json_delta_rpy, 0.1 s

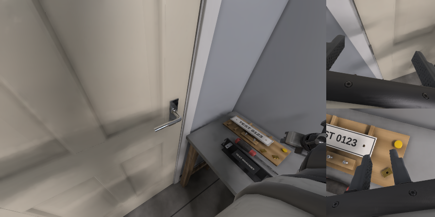R 142 -658 906, 34 -51 -79, -83 -55 0, 30. L 222 445 1327, 83 -15 -54, -34 -90 -28, 110. Base. Head -26 41. Camera 116 -37 1365, 68 -33 -66, -44 -90 0

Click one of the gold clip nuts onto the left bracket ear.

{"right": {"position": {"x": -1.1, "y": 1.8, "z": -5.9}, "rotation": {"roll": 1.7, "pitch": 0.6, "yaw": -7.6}}}
